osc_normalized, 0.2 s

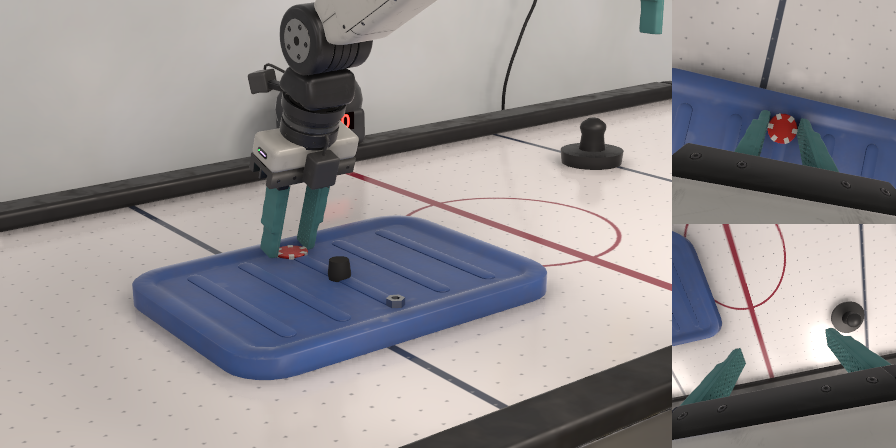R 653 -164 279, 0 0 -100, 0 -100 0, 110. L 882 232 37, 34 0 -94, 0 -100 0, 39. Camera -170 882 454, 79 -54 -31, -57 -82 -2

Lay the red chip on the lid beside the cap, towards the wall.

[0.000, -0.001, 0.000, 0.000, 0.000, 0.000, -1.00, 0.000, -0.001, -0.002, 0.000, 0.000, 0.000, 0.05]
